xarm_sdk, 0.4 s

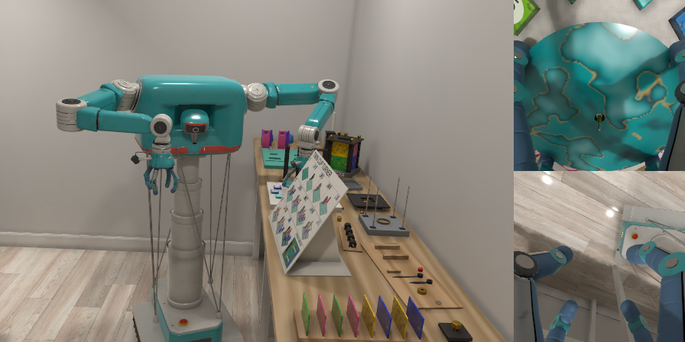R 410 -196 127, 0 0 -100, -78 62 0, 67, tips 0 -40 123, 41 0 123, 0 40 123, -40 0 123. L 300 403 57, 0 -1 -100, -27 -96 1, 126, tips 0 79 118, 78 0 120, 0 -78 119, -78 0 120. Base. Camera 1932 -505 665, -88 38 -29, 38 92 6
right.set_servo_cartesian([409.9, -195.8, 127.1, -179.9, 0.3, -128.6])
right.set_gripper_position(450)
right.move_thumb(0.0, -40.3, 123.2)
right.move_index(40.8, 0.0, 123.1)
right.move_middle(0.0, 39.8, 122.6)
right.move_ring(-40.1, 0.0, 122.9)
left.set_servo_cartesian([300.3, 403.4, 57.1, 179.5, -0.1, -15.9])
left.set_gripper_position(850)
left.move_thumb(0.0, 78.5, 118.5)
left.move_index(78.3, 0.0, 119.6)
left.move_middle(0.0, -77.6, 119.3)
left.move_ring(-78.0, 0.0, 119.8)
base.move(0.0, 0.0, 0.0)

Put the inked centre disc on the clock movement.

right.set_servo_cartesian([410.1, -195.9, 127.1, -180.0, 0.3, -128.6])
right.set_gripper_position(451)
right.move_index(40.2, 0.0, 123.4)
right.move_middle(0.0, 40.2, 122.6)
right.move_ring(-39.7, 0.0, 122.9)
left.set_servo_cartesian([300.6, 403.4, 46.6, 179.5, -0.1, -15.9])
left.move_thumb(0.0, 64.4, 122.8)
left.move_index(35.5, -1.0, 126.6)
left.move_middle(1.0, -45.7, 126.3)
left.move_ring(-37.0, -1.0, 126.9)
base.move(-0.2, 0.0, 0.0)
